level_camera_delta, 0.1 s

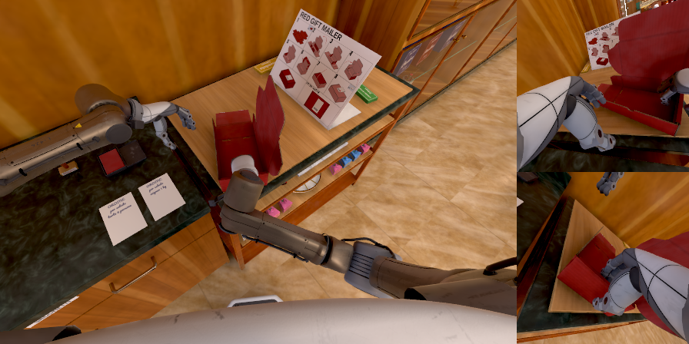R -41 649 407, 13 97 20, -20 -18 96, 35, tips 14 25 134, 25 76 136, 6 76 135, -11 77 131. L -232 537 491, 27 96 -4, -47 9 -88, 69, tips 12 -8 134, 25 -93 135, 7 -94 135, -11 -94 131. Base. Head -6 56. Camera 712, 0 83 55, 100 0 0

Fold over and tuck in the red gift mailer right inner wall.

R500500500500500500494t501505500i500496500m500497500r500497500 L500500500500500500501t500500500i500500500m500500500r500499500 B500500500
